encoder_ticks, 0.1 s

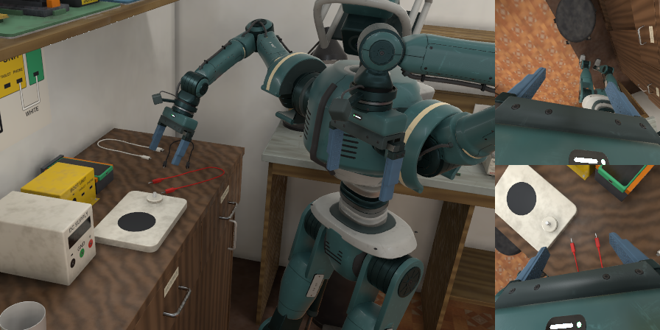R joints 56 115 -73 134 80 -44 21, 326 -424 113, 47 5 -88, 10 -99 0, 110. L joints -4 128 34 117 -44 93 -138, 312 276 350, 0 0 -100, 0 -100 0, 110. Torso joints 478. Base. Camera 887 787 713, -52 -74 -43, -83 55 6
2691,3359,1217,3575,2960,1551,2287,110,2001,3504,2439,3382,1551,3111,479,110,478,0,0,2048

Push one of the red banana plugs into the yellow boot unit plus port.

2690,3357,1220,3575,2962,1546,2286,110,2001,3504,2439,3382,1551,3111,479,110,478,0,0,2048
